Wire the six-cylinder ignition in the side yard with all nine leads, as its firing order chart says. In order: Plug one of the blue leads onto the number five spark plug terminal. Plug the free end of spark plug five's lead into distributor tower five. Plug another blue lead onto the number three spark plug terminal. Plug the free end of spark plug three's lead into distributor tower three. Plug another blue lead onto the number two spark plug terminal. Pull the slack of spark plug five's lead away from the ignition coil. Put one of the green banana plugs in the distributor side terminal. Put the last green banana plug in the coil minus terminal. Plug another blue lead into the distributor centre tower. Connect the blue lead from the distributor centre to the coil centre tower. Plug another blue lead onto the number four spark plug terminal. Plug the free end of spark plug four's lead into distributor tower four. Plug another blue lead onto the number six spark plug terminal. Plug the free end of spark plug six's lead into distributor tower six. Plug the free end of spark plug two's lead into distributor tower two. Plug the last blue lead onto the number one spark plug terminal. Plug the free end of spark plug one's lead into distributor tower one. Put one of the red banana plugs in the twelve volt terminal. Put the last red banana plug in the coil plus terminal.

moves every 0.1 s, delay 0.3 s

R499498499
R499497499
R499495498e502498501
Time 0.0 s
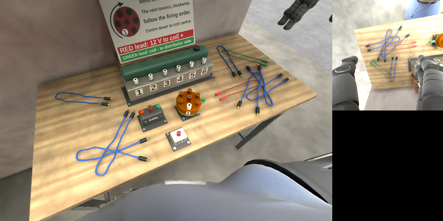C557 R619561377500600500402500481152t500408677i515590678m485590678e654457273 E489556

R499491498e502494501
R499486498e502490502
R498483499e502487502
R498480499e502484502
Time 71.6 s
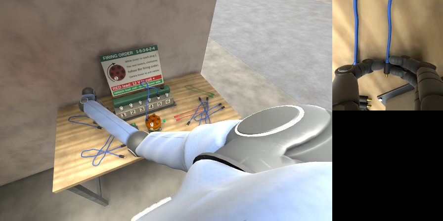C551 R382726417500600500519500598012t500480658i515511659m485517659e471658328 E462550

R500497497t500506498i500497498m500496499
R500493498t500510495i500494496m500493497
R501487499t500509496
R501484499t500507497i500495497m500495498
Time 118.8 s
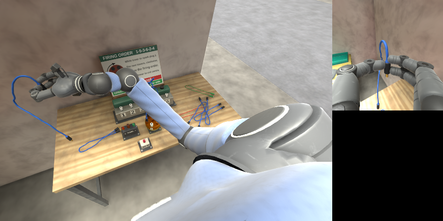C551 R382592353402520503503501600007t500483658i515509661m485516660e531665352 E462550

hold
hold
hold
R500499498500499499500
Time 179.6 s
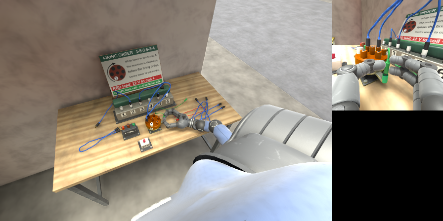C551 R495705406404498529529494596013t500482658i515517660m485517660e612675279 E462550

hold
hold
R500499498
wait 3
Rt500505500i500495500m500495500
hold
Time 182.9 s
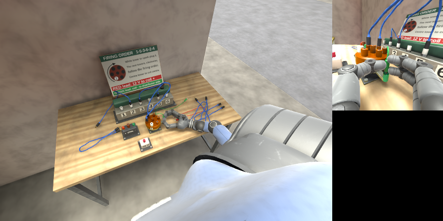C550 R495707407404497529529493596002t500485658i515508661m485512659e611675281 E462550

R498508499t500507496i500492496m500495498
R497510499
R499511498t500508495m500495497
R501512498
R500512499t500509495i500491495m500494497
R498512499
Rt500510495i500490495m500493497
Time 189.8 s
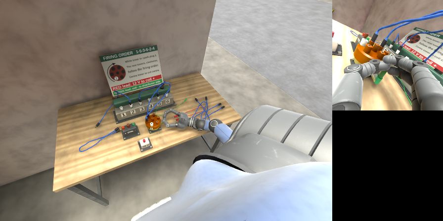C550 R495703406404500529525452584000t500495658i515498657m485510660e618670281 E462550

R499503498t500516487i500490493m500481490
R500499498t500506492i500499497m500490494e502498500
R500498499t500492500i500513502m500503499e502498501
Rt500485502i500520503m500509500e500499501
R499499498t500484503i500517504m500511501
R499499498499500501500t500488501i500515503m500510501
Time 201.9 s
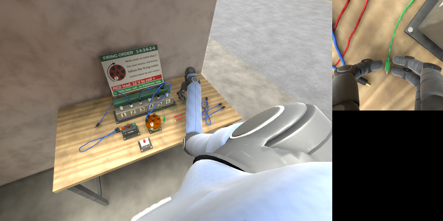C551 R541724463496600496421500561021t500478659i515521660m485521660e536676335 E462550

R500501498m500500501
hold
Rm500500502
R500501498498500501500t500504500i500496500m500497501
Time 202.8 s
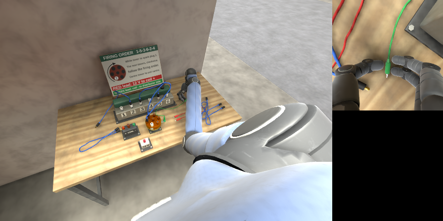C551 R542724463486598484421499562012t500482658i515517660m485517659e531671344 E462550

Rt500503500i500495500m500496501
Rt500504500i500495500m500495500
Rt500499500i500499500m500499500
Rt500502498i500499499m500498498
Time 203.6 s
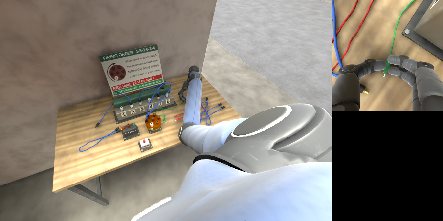C551 R541724462483596479421500562003t500485658i515509659m485512660e531669346 E462550

hold
hold
Rt500507497m500491496
R500494499501500500500i500499500
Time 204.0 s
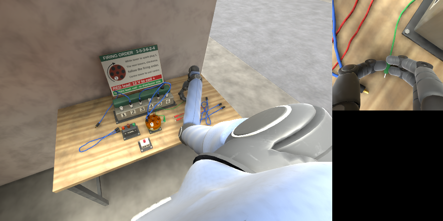C551 R541724462483596480421499562000t500486658i515505657m485513660e531669346 E462550

R500490498503500500500
R500486498504501500500
R500484498504501500500t500507496i500499500m500489495
R500486498504500500500
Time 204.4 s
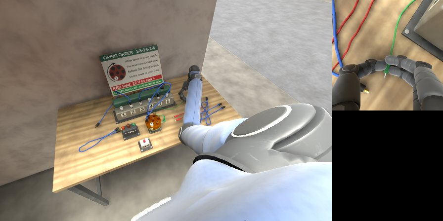C551 R541721462483597482421498562000t500487659i515503657m485514661e530670345 E462550

R499489498503500500500
hold
R500497499
hold
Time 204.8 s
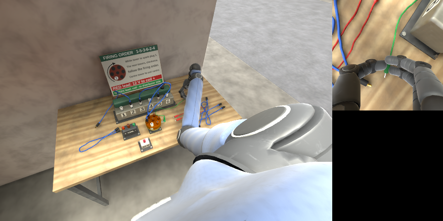C551 R541717462483598487422495562000t500487659i515503657m485513661e528671342 E462550

hold
hold
hold
R500497498
hold
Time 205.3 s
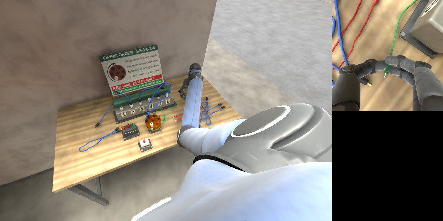C551 R541716462483598487422495562000t500487659i515503657m485513661e528671342 E462550

R499498498
hold
hold
hold
R500502499499500500500
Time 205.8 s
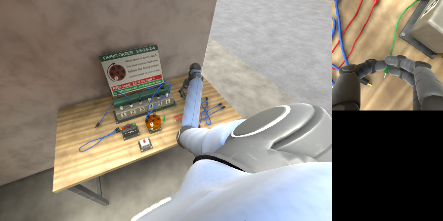C551 R541716462483598487422495562000t500487659i515503657m485513661e528671342 E462550

R500506499498500500500
R500509499497499500500
R500511499496499500500
R500510499496500500500
R500507499497500500500
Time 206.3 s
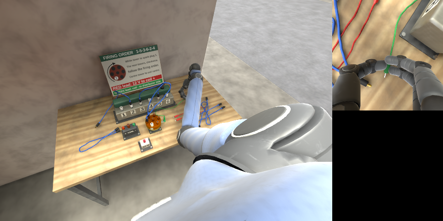C551 R541719462483597485422496562000t500487659i515503657m485513661e529671344 E462550

hold
R499499499
hold
R500498498
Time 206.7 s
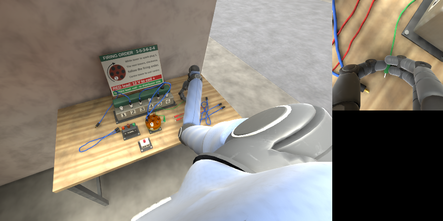C551 R541723462483596479421500562000t500487659i515503657m485513661e530669346 E462550

Rt500506497m500491495
Rt500502499m500497499
Rt500499500i500501500m500501500
Rt500498500i500502500m500502500
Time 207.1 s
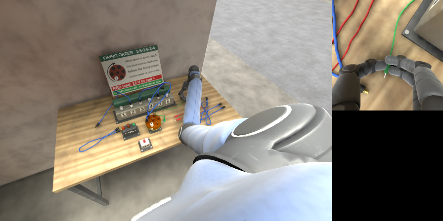C551 R541723462483596479421500562000t500487659i515503657m485513661e530669346 E462550

Rt500496500i500504500m500504500
Rt500495500i500505500m500505500
Rt500492500i500514502m500507500
Rt500494499i500513502m500505499
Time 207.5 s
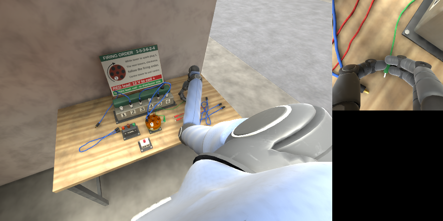C551 R541723462483596479421500562001t500486659i515504657m485514661e530669346 E462550

Ri500511503m500503499
Rt500499500i500506502
hold
hold
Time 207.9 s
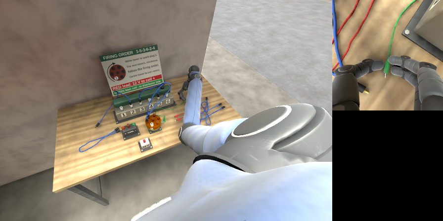C551 R541723462483596479421500562019t500478659i515517659m485521661e530669346 E462550

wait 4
R500497499
R500492499502500500500
R499487498504500500500
R499484497505501500500
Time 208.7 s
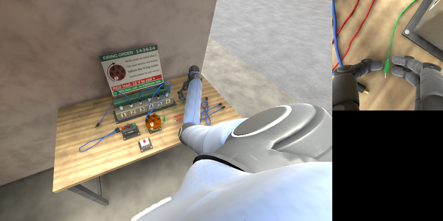C551 R541723462483597480421499562020t500478659i515520660m485521660e530669346 E462550

R500485498505501500500
R500491498
R500496499
hold
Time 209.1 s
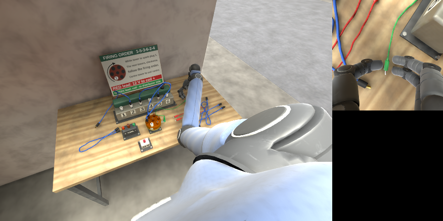C551 R541717462483598487422495562020t500478659i515520660m485521660e528671342 E462550

hold
R501504498504503495500
R501509498507506490500
R500514498506506491500
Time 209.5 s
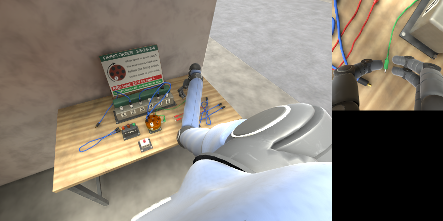C551 R541717462483598487422495562020t500478659i515520660m485521660e528671342 E462550

R500515499504504494500
R500513499503502497500
R500507499
hold
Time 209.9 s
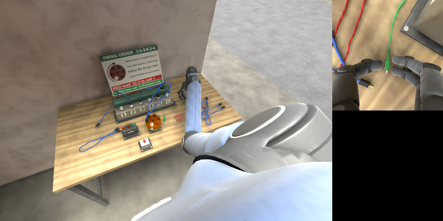C551 R542723462495600495427500568020t500478659i515520660m485521660e536676336 E462550

R500501498500500500500m500500501
hold
hold
R499499497t500506500i500495500m500496501
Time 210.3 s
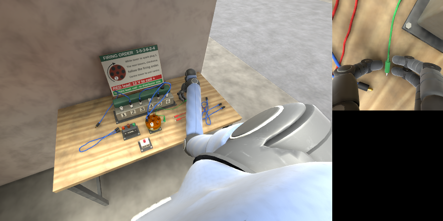C551 R542725463496600497427499568020t500478659i515520660m485521659e536677335 E462550

R499499496500501500500t500505500
Rt500505500i500495500m500496501
Rt500504500i500495500m500496501
Ri500495500m500496501
Rt500503500i500495500m500495500
R499499498t500499500i500495500m500501500
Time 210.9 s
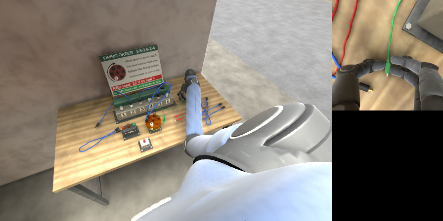C551 R541725462496600497428499569011t500483659i515515660m485517660e536677334 E462550

Ri500495499m500501500
Ri500494499
Rt500499500i500494500
hold
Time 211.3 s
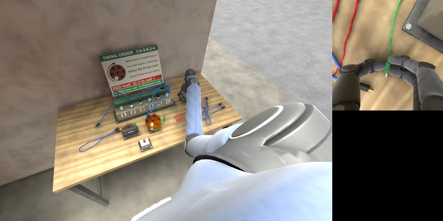C551 R541725462496600497428499569006t500484659i515510661m485515660e536677334 E462550

Rt500501499i500499499
Rt500505498i500498497m500498499
hold
Ri500497498
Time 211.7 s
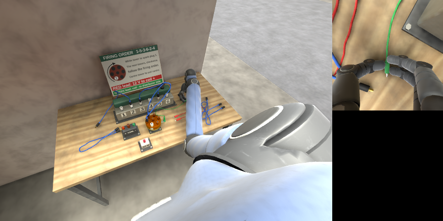C551 R541725462496600497428499569006t500483659i515506661m485515660e536677334 E462550

R500498498
R500494498
R500490499
R500486499
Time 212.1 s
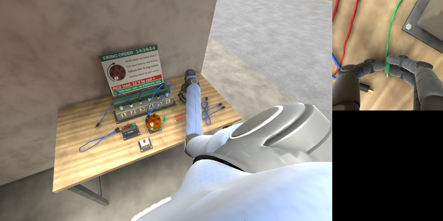C551 R541725462496600497428499569004t500484658i515508660m485515659e536677333 E462550

R500484499
R499486499
R500488499
hold
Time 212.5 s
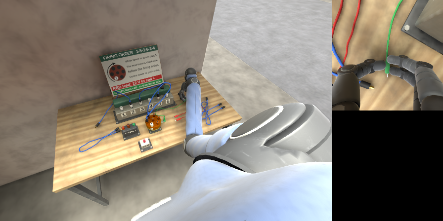C551 R541720462496600497428499569004t500484658i515508660m485515659e536677334 E462550

hold
hold
hold
R496495490503504500500
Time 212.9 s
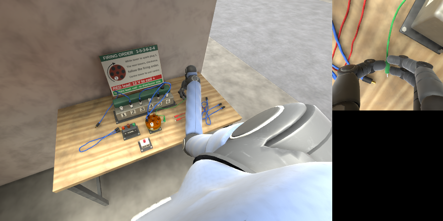C551 R541718462496600497428499569004t500484658i515508660m485515659e535677335 E462550

R491493481507509499500
R488492473511513499500
R487490468513516500500
R486491466514517501500
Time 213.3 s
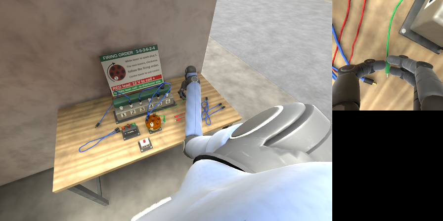C551 R539716456497600504434495575004t500484658i515508660m485515659e535680328 E462550

R485491465514517502500
R484491465514517503500
R484491466515517504500
R485491465515517506500
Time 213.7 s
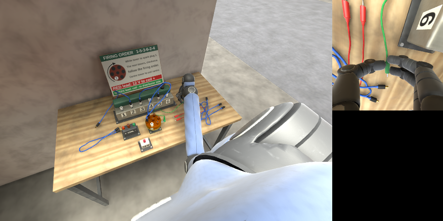C551 R532712443499597526456476586004t500484658i515508660m485515659e538689304 E462550

R485491464515516507500
R484490465515515508500
R484490465516515510500
R483490465516514511500
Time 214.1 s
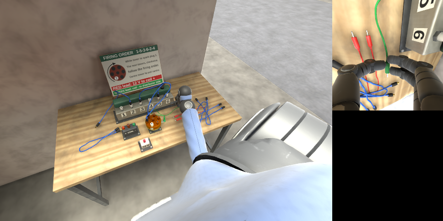C551 R525709429500588547481454586004t500484658i515508660m485515659e554693280 E462550

R482489465515513512500e562484479
R481489464515512514500e536489476
R479490463514512515500e507497461
R478489462514511516500e492500447
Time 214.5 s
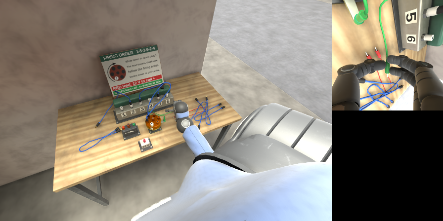C551 R518705416499576565505436576004t500484658i515508660m485515659e585687269 E462550

R478488462514509517500e491497440
R479488462514508518500e499492442
R479488462513506520500
R478487464512503522500
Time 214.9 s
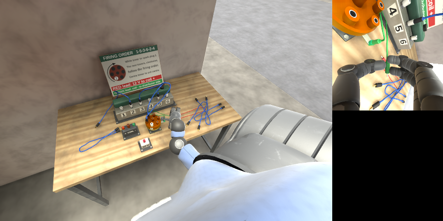C551 R509700400493560580533426558004t500484658i515508660m485515659e585686248 E462550

R477487465511499524500
R474486467510495525500
R471485470508492527500e547477493
R467486474506491528500e540482503
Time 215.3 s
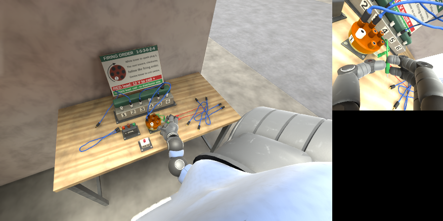C550 R498693383479539590563435543004t500484658i515508660m485515659e590680228 E462550

R464487479505491528500e526489505
R460488485503492528500
R456489492501492527500
R454492501499493525500
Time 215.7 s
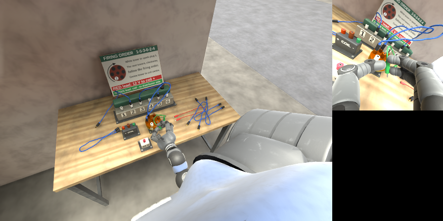C550 R482686373457517589580462546004t500484658i515508660m485515659e603673225 E462550

R454494509497495523500
R454497517497495520500
R457502522497496515500
R464509529498497509500
